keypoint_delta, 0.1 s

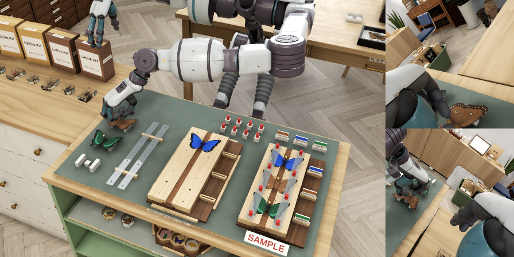R -329 755 1366, 0 100 0, -38 0 -93, 119, tips 21 -14 152, 30 130 154, 6 130 155. L -263 938 1087, -3 100 -1, 85 3 52, 3, tips 24 -41 133, 27 -75 135, 9 -54 93. Base. Camera 988, 0 67 74, 100 0 0

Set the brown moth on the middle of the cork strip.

R500500500t500500500i500500500 L500500500496500497504500502t500494500i500505500m500500500 B500500500
